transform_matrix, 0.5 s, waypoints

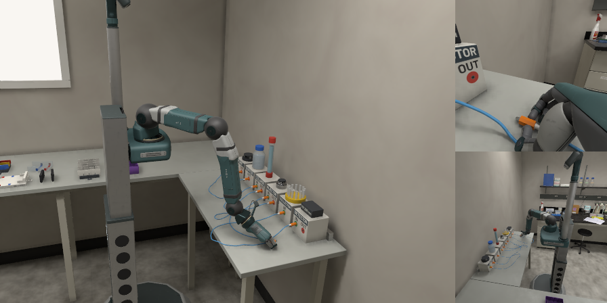R 513 -424 -4, 63 4 -78, 6 -100 0, 5, tips 19 29 106, 19 54 107, 6 43 74. Camera -189 -1581 897, 35 87 -34, 93 -36 4
matrix: 0.776 0.065 0.628 0.513 0.050 -0.998 0.042 -0.424 0.629 -0.001 -0.777 -0.004; gripper: 0.005; thumb: 0.019 0.029 0.106; index: 0.019 0.054 0.107; middle: 0.006 0.043 0.074

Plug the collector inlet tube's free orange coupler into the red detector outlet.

matrix: 0.776 0.063 0.627 0.513 0.050 -0.998 0.039 -0.423 0.628 0.001 -0.778 -0.003; gripper: 0.000; thumb: 0.021 0.057 0.090; index: 0.025 0.030 0.089; middle: 0.006 0.044 0.069
